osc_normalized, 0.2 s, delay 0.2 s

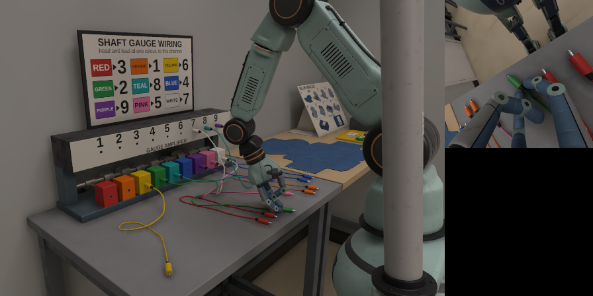R 269 -64 872, -45 -23 -86, 77 40 -50, 26, tips 0 28 103, 15 8 146, -16 9 146. Base. Camera -174 737 1295, 62 -74 -27, -77 -64 1

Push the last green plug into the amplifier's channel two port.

[0.002, -0.001, -0.006, 0.000, 0.000, 0.000, 0.64, 0.000, 0.000, 0.000, 0.000, 0.000, 0.000, 0.002, -0.002, 0.009, 0.000, 0.000, 0.000]
